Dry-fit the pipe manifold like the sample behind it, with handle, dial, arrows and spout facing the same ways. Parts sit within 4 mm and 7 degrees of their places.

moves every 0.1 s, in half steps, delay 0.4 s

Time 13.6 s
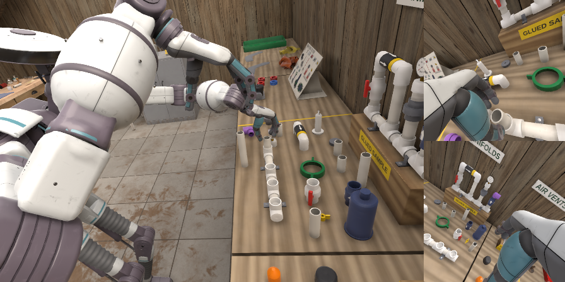C532 R492559389499600500600501493119t521486652i530630654m506630655e426559298 L533652497501600500411501455048t522476653i533408655m509407654e434617572

hold
hold
B501502499
B502505498
B503508496
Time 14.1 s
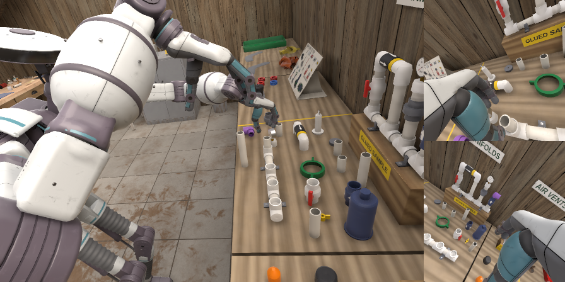C532 R492559389499600500600501493119t521486652i530630654m506630655e426559298 L533643497501600500411501455050t522477653i533407655m509406654e435613572

B504512495
L502502502 B506515494
B507519492
B508522490
B509525489
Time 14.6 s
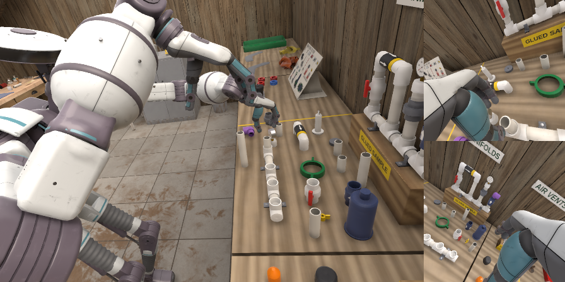C532 R493559390500600500600500493119t521486652i530630654m506630655e426559299 L534642497501600500410501456050t522477653i533407655m509406654e437613573

B511527488
B512530487
B513533486
B513535485
B514536485
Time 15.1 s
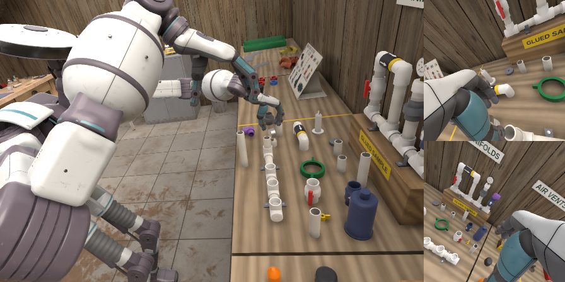C532 R496559395500600500599500489119t521486652i530630654m506630655e426559308 L541643502501600500409501459050t522477653i533407655m509406654e448613582

B514538484
B515539483
B516540482
B516541482
B516541482
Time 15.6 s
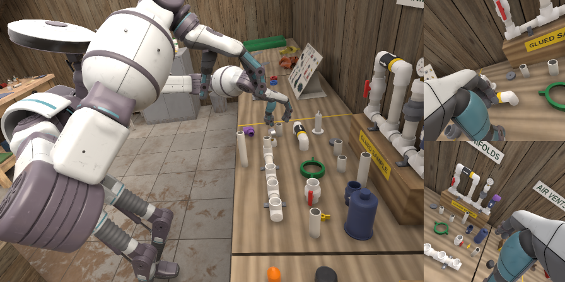C532 R501559404499600500599500484119t521486652i530630654m506630655e427559321 L552643508501600500407501463050t522477653i533407655m509406654e463613593

B516541482
B516541482
B516541482
B516540483
B515539484
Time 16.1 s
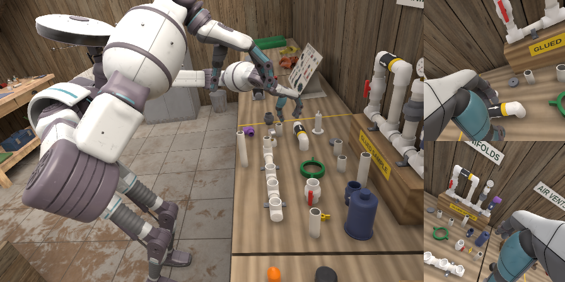C532 R508559413499600500598501479119t521486652i530630654m506630655e429559332 L564643513501600500405501469050t522477653i533407655m509406654e478613602

B514537484
B514536484
B513534485
B512531487
B511528488
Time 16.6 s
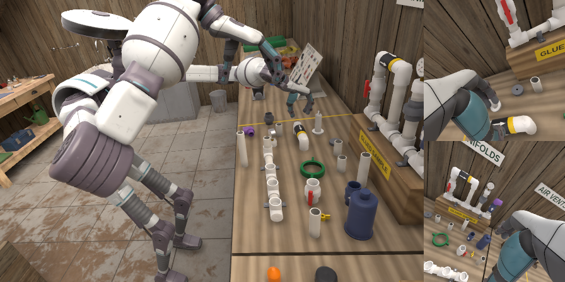C532 R516559423499600500596501472119t521486652i530630654m506630655e432559349 L579643520501600500403501475050t522477653i533407655m509406654e501613615

B510526489
B509524490
B508521491
B506517492
B505513494
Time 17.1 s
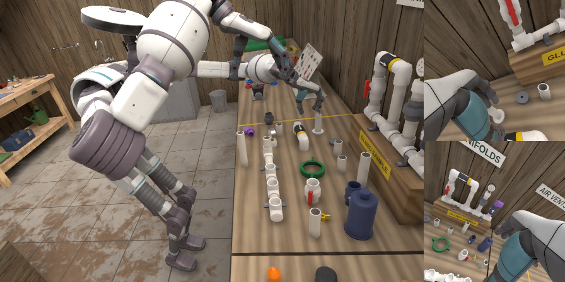C532 R522559429499600500595501468119t521486652i530630654m506630655e434559358 L589643523501600500402501480050t522477653i533407655m509406654e514613621

B504510496
B503507497
hold
hold
hold
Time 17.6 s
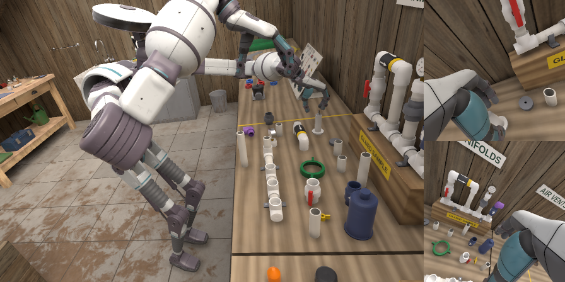C532 R526559434499600500594501465119t521486652i530630654m506630655e436559365 L596643525501600500401501483050t522477653i533407655m509406654e524613625

hold
hold
hold
E500501
E493514
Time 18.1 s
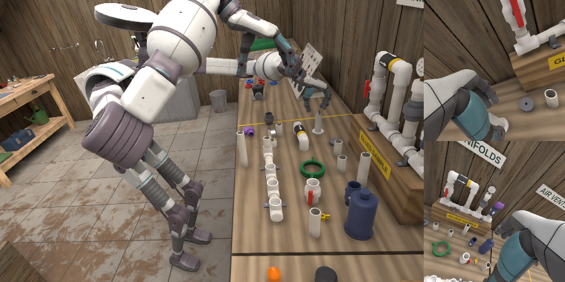C532 R527559434499600500593501464119t521486652i530630654m506630655e437559366 L597643525501600500401501483050t522477653i533407655m509406654e526613626

E480542
E464576
E453600
E451605
E459588
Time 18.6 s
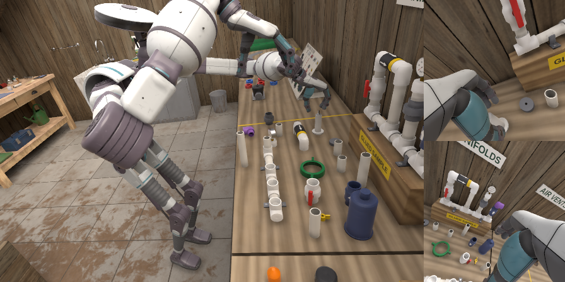C532 R527559434499600500593501464119t521486652i530630654m506630655e437559366 L597643525501600500401501483050t522477653i533407655m509406654e526613626

hold
hold
hold
hold
hold
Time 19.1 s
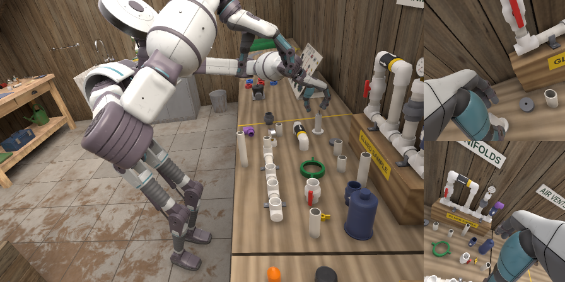C532 R527559434499600500593501464119t521486652i530630654m506630655e437559366 L597643525501600500401501483050t522477653i533407655m509406654e526613626

hold
hold
R473504476500506500500e455482483 L503496469500514500500t500503500i501497500m500498500
R446508450500510500500e414484467 L507494440500528500500
R425520428500514500500e397502463 L505502419500536500500i500498500
R422536425502514499500e394524464 L503512415500536500500
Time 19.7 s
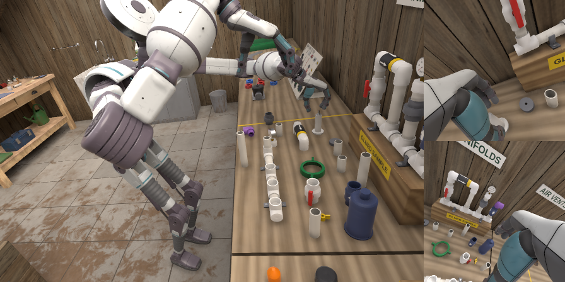C532 R527559434499600500593501464119t521486652i530630654m506630655e437559366 L597643525501600500401501483050t522477653i533407655m509406654e526613626

R424546427500514500500 L505524414500536500500
R427542430500514500500 L510520417498536501500
R426544432501514502500 L509524417498536501500
R424540431501514502500 L509524417498536501500
R423540429500514500500 L506522416500536500500
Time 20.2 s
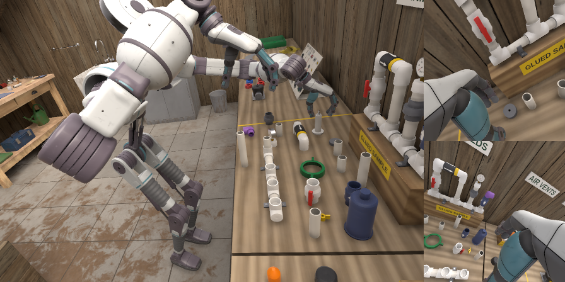C532 R511564420500600500590500456119t521486652i530630654m506630655e418559359 L598644509501600500400501509055t521480653i533404655m509405654e529613618

R423542429500514500500 L506522416499536498500e515504449
R423544429500516500500 L508522415497536499500e515502449
R426542430501514502500 L509524417498536501500e513502446
R426542430501514502500 L509524417498536501500
R426542430500514500500 L507524420498534501500
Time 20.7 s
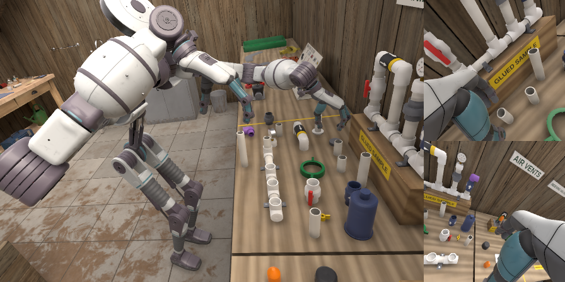C532 R492575402500600500583500445119t521486652i530630654m506630655e387566355 L600649487500600501408500539055t521480653i533404655m509405654e533616605

R425544428500516500500 L507532424498534501500
R425542428500514500500 L504536434499532498500
R426542430500514500500 L504528460499522498500
R424540431500514500500e388494554
R424540433500514500500e400494556
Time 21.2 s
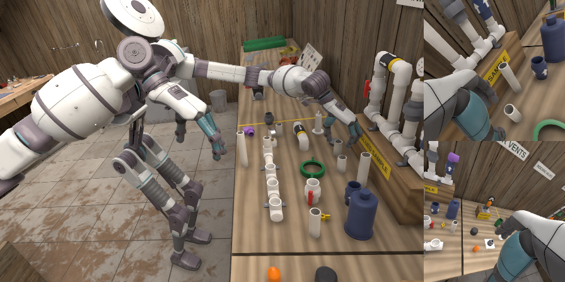C532 R473586384500600500576500435119t521486652i530630654m506630655e354569359 L602656466499600500425499566055t522480653i533404655m509405654e536617590

R424542433499514498500e407494560 L499500503
R432550436497514499500e419496555
R444552445498514501500
R468538467500508500500
R489514489
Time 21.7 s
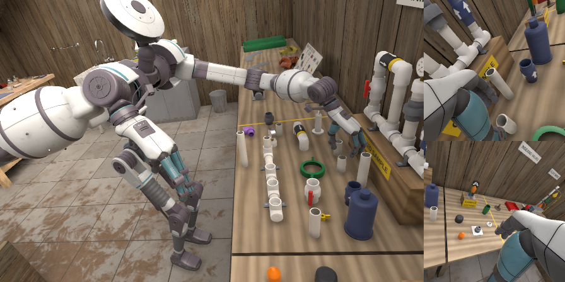C532 R453597367500600501567501426119t521486652i530630654m506630655e325568372 L603660459500600500434500575055t522480653i533404655m509404654e536618582

hold
hold
L501538502t500498500i500502500m500501500
L501572504t500494500i500505500m500505500e490524502
L500588504t500491500i500509500m500508500
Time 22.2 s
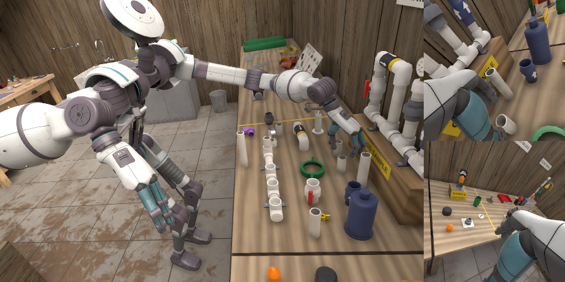C532 R443605358500600500561500421119t521486652i530630654m506630655e311567382 L603660459500600500434500575055t522480653i533404655m509404654e536618582

L501566502t500490500i500510500m500510500
L498540501t500490500i500511500m500510500
Lt500491500i500506500m500510500
Lt500493500i500506500m500504500
L500500500t500500499i500502500m500500499
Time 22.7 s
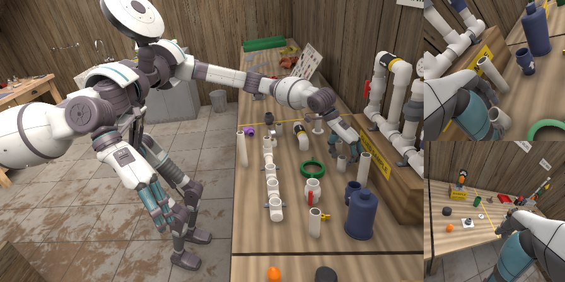C532 R443605358500600500561500421119t521486652i530630654m506630655e311567382 L603673460500600500434500575041t522473653i533412655m509411654e535622582

Lt500494498i500505499m500503499
Lt501487496i499507497m499506497
Lt501485496i499508497m499507498
Lt502484496i499508498m500507498
Lm500507498
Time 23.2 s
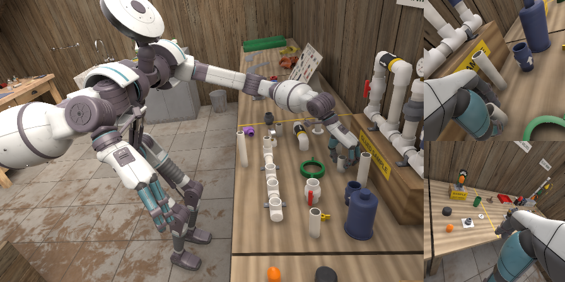C532 R443605358500600500561500421119t521486652i530630654m506630655e311567382 L603676460500600500434500575028t522467653i534419655m509418654e533624582

Li499509498
hold
hold
L500464500500502500500
L500426500500504500500
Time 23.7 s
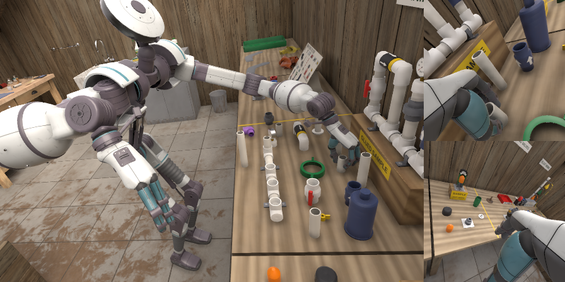C532 R443605358500600500561500421119t521486652i530630654m506630655e311567382 L603676460500600500434500575025t522465653i534420655m509420654e533624582

L494396496500510500500
L481398490501514502500e520452501
L465402475500514500500e517454495
L447414463500514500500
L427436451500516500500
L417452446500516500500
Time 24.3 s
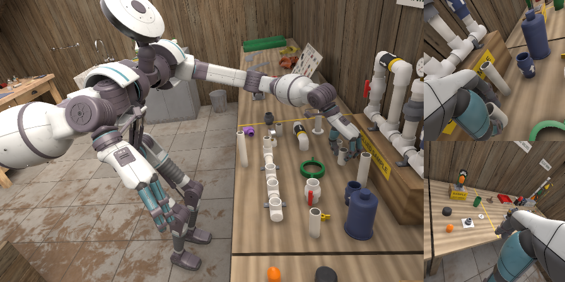C532 R443605358500600500561500421119t521486652i530630654m506630655e311567382 L602664460500600500436500577024t522465653i534421655m509420654e535620583

L409472443501516502500
L409482443501514502500e503498469
L408490439500514500500e501502465
L408496439498514501500e498506462
L406502440498516501500e497510458
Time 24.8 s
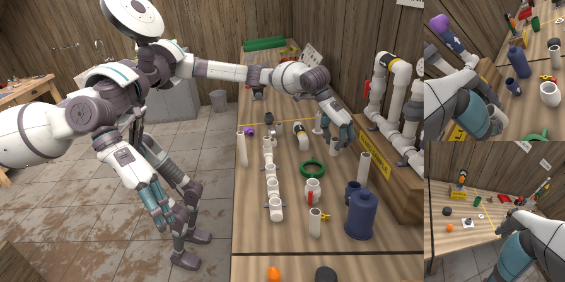C532 R443605358500600500561500421119t521486652i530630654m506630655e311567382 L585644449501600500448501586024t522465653i534422655m509420654e538613578

L406504440500516500500e495510455
L406508440500516500500e494512451
L408506439499516503500e493510449
L406508440499514503500
L406506440500514500500
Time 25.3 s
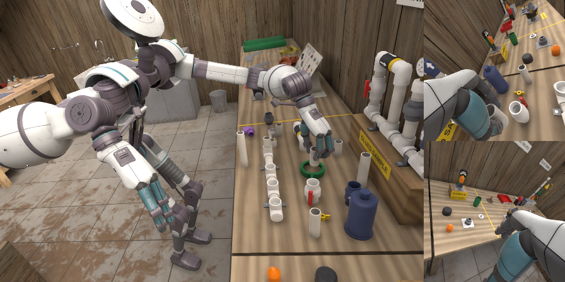C532 R443605358500600500561500421119t521486652i530630654m506630655e311567382 L564642435501600499459501591024t522465653i534422655m509420654e538613571

L406506440500514500500
L412512444500514500500
L434526457498512501500
L458538474498510501500
L483532489
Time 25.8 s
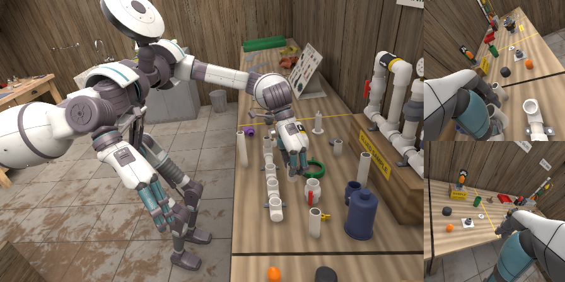C532 R443605358500600500561500421119t521486652i530630654m506630655e312567382 L539644420501600499471501596024t522465653i534422655m509420654e536616557

hold
hold
hold
L499516498499500503500e500504504
L499532498497500503500
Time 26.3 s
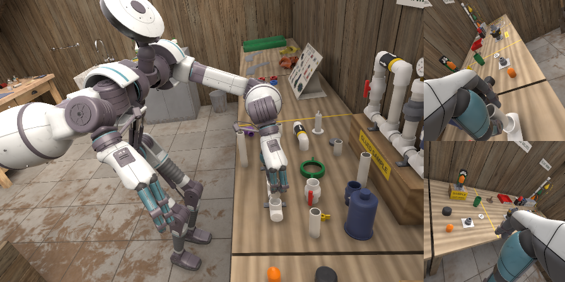C532 R443605358500600500561500421119t521486652i530630654m506630655e311567382 L524650411501600499480501598024t522465653i534422655m509420654e532621548

L500534500
L500522500
L500512500
L498514501
L500512500
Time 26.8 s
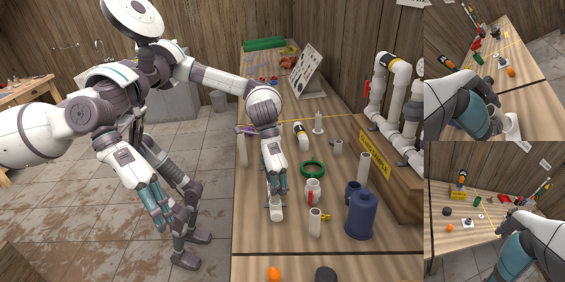C532 R443605358500600500561500421119t521486652i530630654m506630655e311567382 L524653410499600498480502598024t522465653i534422655m509420654e532623549

L500512500
L500508500
hold
hold
hold
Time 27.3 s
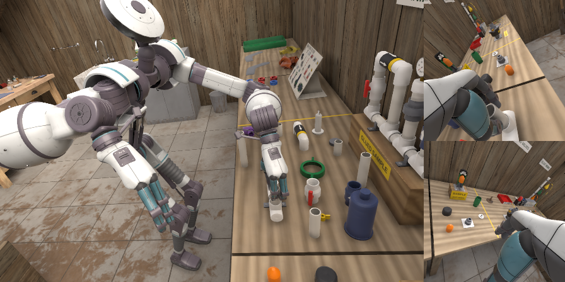C532 R443605358500600500561500421119t521486652i530630654m506630655e311567382 L524658410499600498480502598024t522465653i534422655m509420654e531625550

L500508500
L500518500
L500524500
L502518499
L502510499
hold
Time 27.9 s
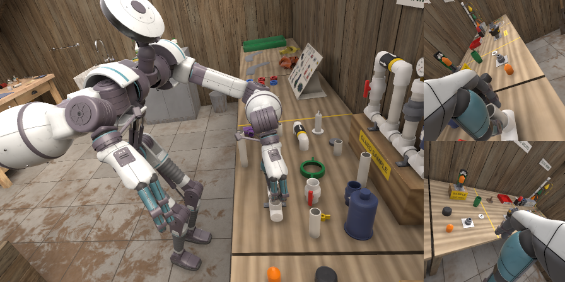C532 R443605358500600500561500421119t521486652i530630654m506630655e311567382 L524659410499600497480502598024t522465653i534422655m509420654e531626550

hold
hold
L502506499t501492499i499504499m500504499
L502504499t500499500i500500501m500500501
L502502499t500501500i500499500m500499500
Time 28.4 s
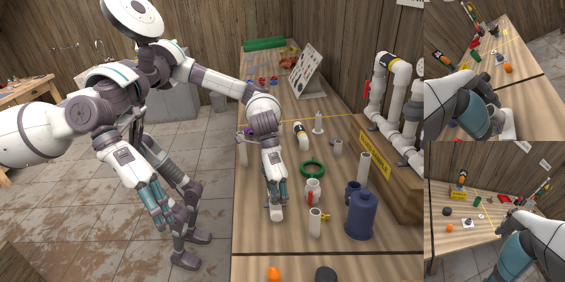C532 R443605358500600500561500421119t521486652i530630654m506630655e311567382 L524662410499600497480503598024t522465653i534422654m509420654e530627550

hold
L500500500i500499499m500499499
L500496500t500500499i500498500m500498500
L500476500t500504499i500494500m500494500
L502454499t500509500i499488500m500491500
L504432499500496500500t500511501i499487500m500489501e516462492
L509428495500490500500t500509501i499490500m500492501
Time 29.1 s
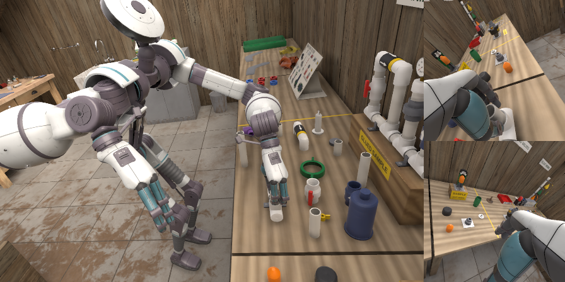C532 R443605358500600500561500421119t521486652i530630654m506630655e311567382 L524662410499600498480502598028t522468653i535420654m509418654e530627550

L528446474500480500500t500504500m500495500
L550474453503472501500
L562496439504468500500
L565500436504466499500
L566504438501464497500e485476433
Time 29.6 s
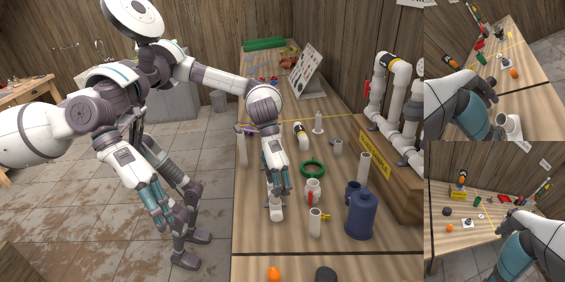C532 R443605358500600500561500421119t521486652i530630654m506630655e311567382 L526648410499600497476503597054t522479653i533405655m509406655e532621549

L565504440501464497500
L562512444501466497500
L551524450501468497500e481478439
L533520468499478498500e491480465
L515508488
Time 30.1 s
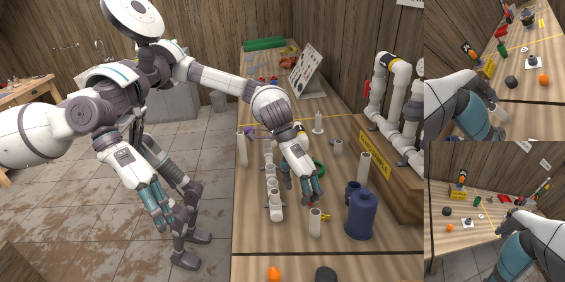C532 R443605358500600500561500421119t521486652i530630654m506630655e312567382 L542647394499600500449500586055t522480653i533404654m509404654e530616533

hold
hold
L503536501499500498500t500497500i500502500m500501500e507492508
L505574502t500494500i500505500m500505500e506502510
L506586504t500491500i500508500m500508500
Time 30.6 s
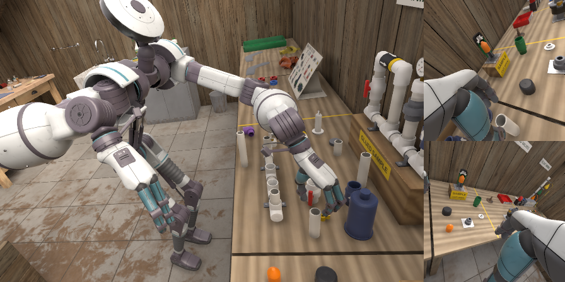C532 R443605358500600500561500421119t521486652i530630654m506630655e311567382 L550650386499600500434499575055t522480653i533404654m509404654e526611521

L501568502t500490500i500510500m500510500
L498538501t499490500i500510500m500510500
L498514501t499491500i500511500m500511500
Lt500501500i500501500m500501500
Lt501496499i500502499m500500499
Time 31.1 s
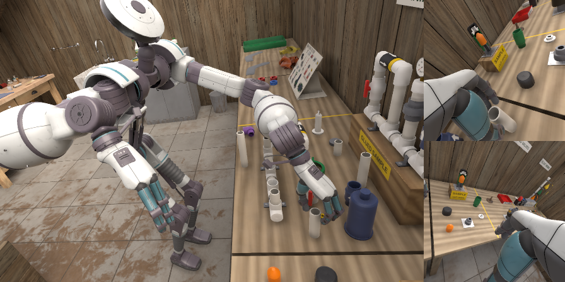C532 R443605358500600500561500421119t521486652i530630654m506630655e311567382 L551664387500600500434500575038t522471653i533412655m509412654e526614522

Lt502489497i499504498m500502498
Lt502488497m500504498
Lt501488497i499508498m500506498
Lt501491498i499507499m500505499
Lt501492498m500504499
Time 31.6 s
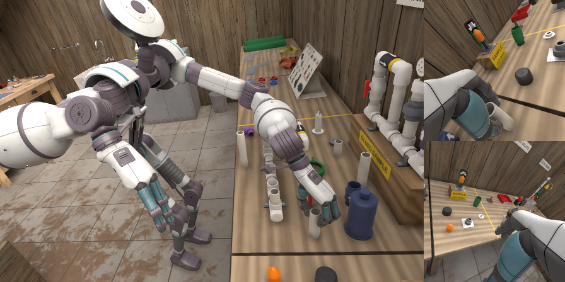C532 R443605358500600500561500421119t521486652i530630654m506630655e311567382 L551666387500600500434500575027t521465653i534418654m509419654e526615523

hold
hold
L500460500500502500500
L499420503500504500500e516460502
L494390513499508498500t501490498e525446516
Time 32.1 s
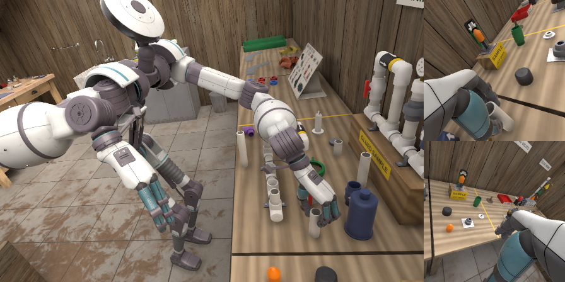C532 R443605358500600500561500421119t521486652i530630654m506630655e311567382 L551666387500600500434500575026t522465653i534418655m509420654e526615523

L486396529500512500500e529454531
L475410557500512500500t501489497i499507498m500504499e535470557
L462430579498512501500t501487497i499508498m500505499e536486581
L454454597498512501500t501486496m500506498e533498596
L451472605501514502500t502485497i499510498m500507498
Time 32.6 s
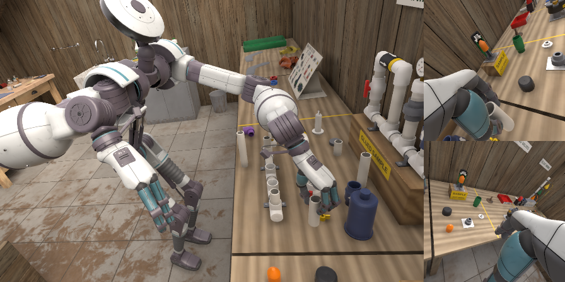C532 R443605358500600500561500421119t521486652i530630654m506630655e311567382 L550650388501600499437501577026t522465653i533418655m509420654e528608524

L448486610501514502500
L448490608501512502500
L448496608501512502500e512510603
L450500603501512502500e508508598
L461518582501510502500e501514581
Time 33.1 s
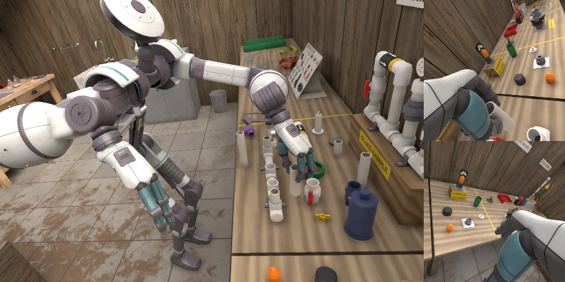C532 R443605358500600500561500421119t521486652i530630654m506630655e311567382 L540636410501600498446503584025t521465653i534419655m509420654e537605544

L474534555501508502500
L487530527
Lt501490497i499506498m499504499
L499502498t502489497i499507498
Li499506498
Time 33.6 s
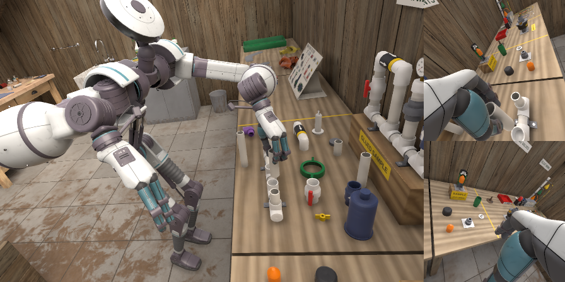C532 R443605358500600500561500421119t521486652i530630654m506630655e311567382 L528638435502600496455504589025t521465653i534419655m509420654e539610571

hold
hold
L498518501502500499500
L497536499503500497500
L497538499
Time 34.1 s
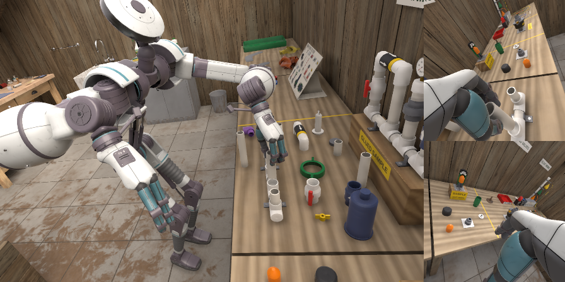C532 R443605358500600500561500421119t521486652i530630654m506630655e311567382 L527640436501600497455503589025t522465653i534419655m508420654e539611573

L497524499
L500514500
L500512500
L500510500
L500512500
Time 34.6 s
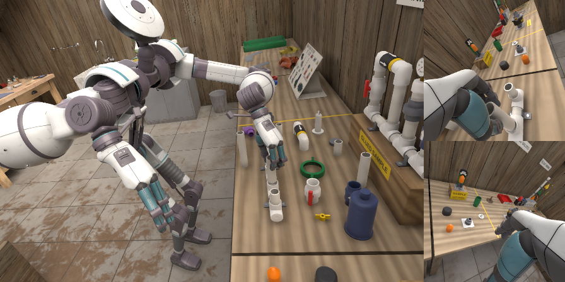C532 R443605358500600500561500421119t521486652i530630654m506630655e311567382 L527646436502600498455503589025t522465653i534419655m508420654e538613572

hold
hold
hold
L500510500t501490497i499507498
L500520500
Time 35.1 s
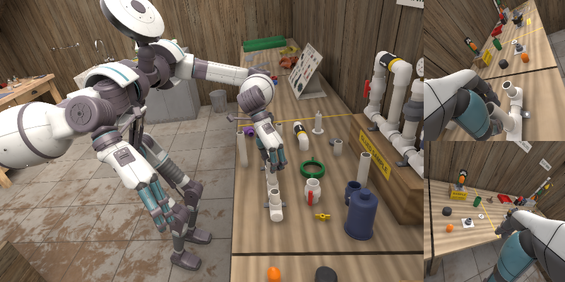C532 R443605358500600500561500421119t521486652i530630654m506630655e311567382 L527649436502600498455503589025t522465653i534419655m508420654e538615573

L498524501
L500518500
L500510500
hold
Lt501489498
Lt501490498
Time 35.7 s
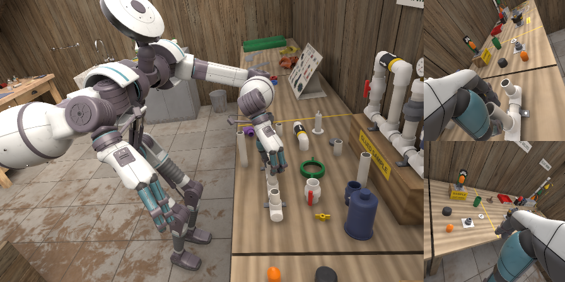C532 R443605358500600500561500421119t521486652i530630654m506630655e311567382 L527652436502600498455503589025t522465653i534419655m508421654e537617573

Lt501492499i499505499m500503499
L501500502t500497500i500502500m500501500
L500496500t500500499i500499500m500499500
L500496500t500501500e504490500
L500496500i500499500m500499500
L500496500t500501500i500499500m500499500
L500492500t500503500i500497500m500497500
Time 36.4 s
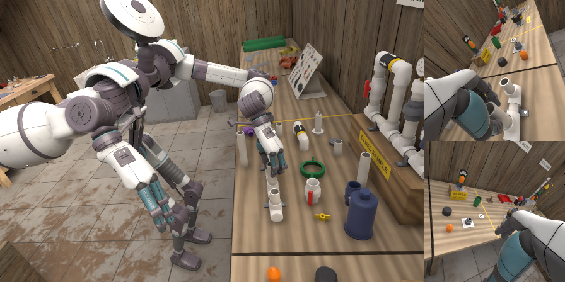C532 R443605358500600500561500421119t521486652i530630654m506630655e311567382 L527653436502600498455503589026t522466653i534419655m508420654e536618573

L498472501t500507500i500493500m500492500
L500450500t500509500i500491500m500489500
L511432496500494500500t500511500i500490500m500488500
L529434491500488500500t500511500i500490500m500489500
L563462480501478502500t500509500i499492500m501492500e509472473
